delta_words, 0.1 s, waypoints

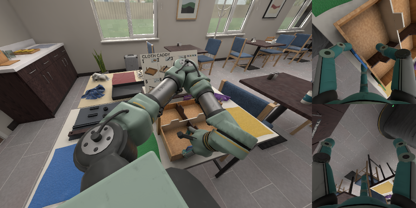R 478 302 -265, 0 100 0, -53 0 85, 142, tips 0 -82 147, 71 41 147, -71 41 147. L 154 445 246, -13 89 43, -25 -45 86, 66, tips 0 41 146, 36 -21 147, -36 -21 147. Base. Head 58 40. Camera 542, 0 64 77, 100 0 0

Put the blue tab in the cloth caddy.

R away 1 tipaway 0 L left 1 down 4 away 1 tipaway 0 close 15t500500500i490498499m514501498 B500500500
